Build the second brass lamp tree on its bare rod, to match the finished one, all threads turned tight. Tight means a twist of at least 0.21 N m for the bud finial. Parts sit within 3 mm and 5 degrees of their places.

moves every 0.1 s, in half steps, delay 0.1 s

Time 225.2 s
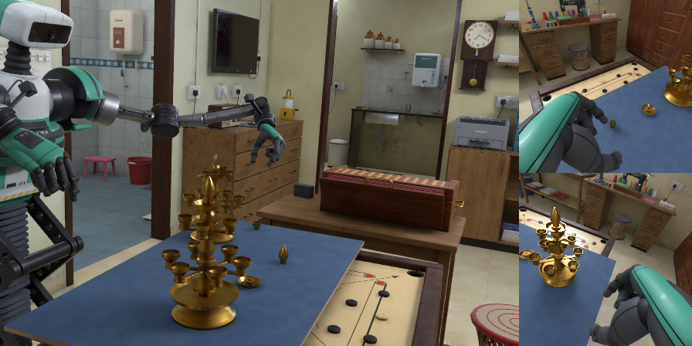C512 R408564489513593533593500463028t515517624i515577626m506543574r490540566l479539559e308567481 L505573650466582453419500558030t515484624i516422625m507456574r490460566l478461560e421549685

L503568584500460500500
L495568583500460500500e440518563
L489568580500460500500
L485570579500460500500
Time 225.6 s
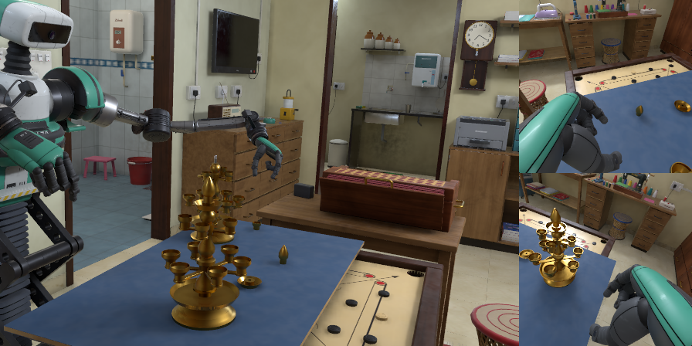C512 R408564489513593534593500464028t515517624i515577626m506543574r490540566l479539559e308567481 L507587667480582446406499534030t515484624i516422625m507456574r490460566l478461560e411554695

L483572578498460500500
L483576578500462500500
L482582576500464500500
L483584572500466500500
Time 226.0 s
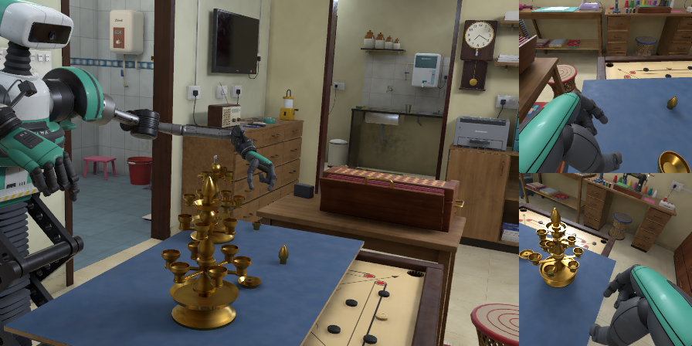C512 R408564489513593534593500464028t515517624i515577626m506543574r490540566l479539559e308567481 L504601683496582443400500507030t515484624i516422625m507456574r490460566l478461560e399555705

L486582558500472500500
L491576543500478500500
L495564522502486500500
L499548506
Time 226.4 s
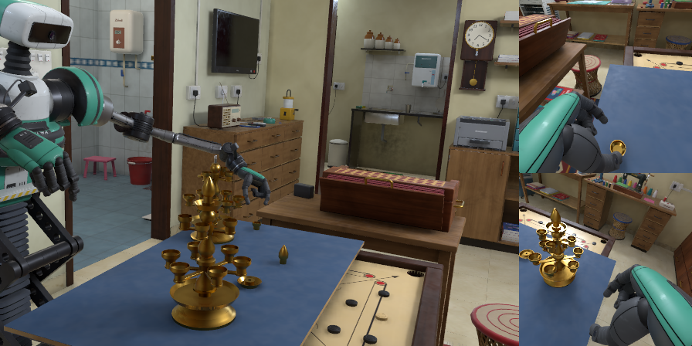C512 R408564489513593534593500463028t515517624i515577626m506543574r490540566l479539559e308567481 L502618695507582443401500487030t515484624i516422625m507456574r490460566l478461560e394559707

L500526498
L498510498500500500500
L500500500
hold
